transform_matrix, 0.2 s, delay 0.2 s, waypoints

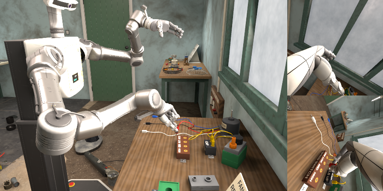R 618 -224 117, 58 -4 -82, 13 99 5, 0, tips 17 38 133, 17 60 135, 7 49 68, -11 47 60. L 625 103 513, 41 -77 -49, -89 -46 -3, 104, tips 9 10 133, 25 -112 135, 7 -113 135, -11 -113 131. Base. Camera 508 -1086 547, -3 95 -30, 100 3 -2
right matrix: -0.807 0.131 0.576 0.618 0.135 0.990 -0.035 -0.224 -0.575 0.049 -0.817 0.117; gripper: 0.000; thumb: 0.017 0.038 0.133; index: 0.017 0.060 0.135; middle: 0.007 0.049 0.068; ring: -0.011 0.047 0.060
left matrix: 0.198 -0.889 0.413 0.625 -0.448 -0.457 -0.768 0.103 0.872 -0.033 -0.489 0.513; gripper: 0.104; thumb: 0.009 0.010 0.133; index: 0.025 -0.112 0.135; middle: 0.007 -0.113 0.135; ring: -0.011 -0.113 0.131
base: 0.000 0.000 0.000

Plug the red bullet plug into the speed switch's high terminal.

right matrix: -0.725 0.125 0.677 0.644 0.129 0.991 -0.045 -0.267 -0.676 0.054 -0.735 0.091; thumb: 0.022 0.073 0.116; index: 0.025 0.027 0.115
left matrix: 0.198 -0.888 0.415 0.625 -0.448 -0.458 -0.768 0.103 0.872 -0.033 -0.489 0.513
